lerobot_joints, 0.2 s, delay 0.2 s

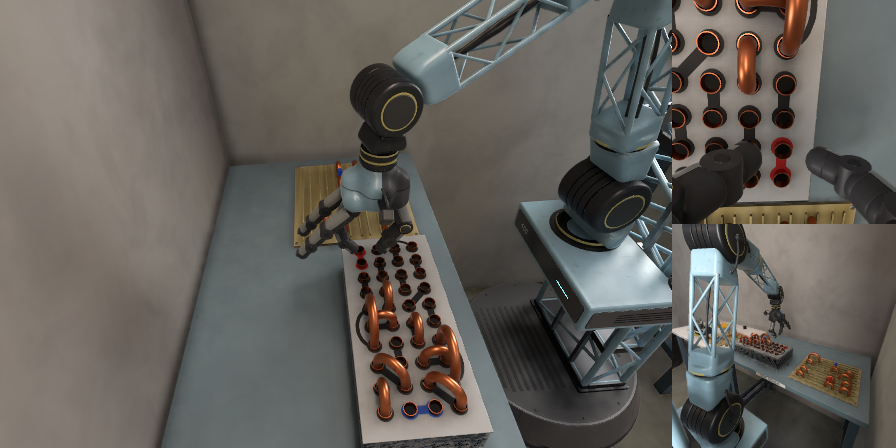R joints -10 9 7 106 -2 60 18, 618 161 177, 9 2 -100, 100 0 9, 32, tips 0 -29 175, 30 120 161, 0 27 178, -30 119 162. Torso joints 287. Base. Camera 684 685 694, -1 -75 -66, -100 6 -5
{"j1.pos": -10.1, "j2.pos": 9.0, "j3.pos": 7.0, "j4.pos": 105.8, "j5.pos": -1.9, "j6.pos": 60.3, "j7.pos": 17.7, "grip.pos": 21, "thumb_x.pos": 0.0, "thumb_y.pos": -28.6, "thumb_z.pos": 175.4, "index_x.pos": 30.3, "index_y.pos": 120.1, "index_z.pos": 160.7, "middle_x.pos": 0.0, "middle_y.pos": 26.5, "middle_z.pos": 177.8, "ring_x.pos": -30.3, "ring_y.pos": 118.5, "ring_z.pos": 161.8, "t1.pos": 287.5, "forward.pos": 0.0, "left.pos": 0.0, "turn_left.pos": 0.0}

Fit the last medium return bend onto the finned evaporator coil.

{"j1.pos": -3.4, "j2.pos": 7.0, "j3.pos": 3.0, "j4.pos": 109.8, "j5.pos": -0.6, "j6.pos": 58.8, "j7.pos": 6.5, "grip.pos": 21, "thumb_x.pos": 0.0, "thumb_y.pos": -29.0, "thumb_z.pos": 175.4, "index_x.pos": 30.3, "index_y.pos": 124.1, "index_z.pos": 157.7, "middle_x.pos": 0.0, "middle_y.pos": 26.9, "middle_z.pos": 177.7, "ring_x.pos": -30.3, "ring_y.pos": 124.3, "ring_z.pos": 157.9, "t1.pos": 287.5, "forward.pos": 0.0, "left.pos": 0.0, "turn_left.pos": 0.0}
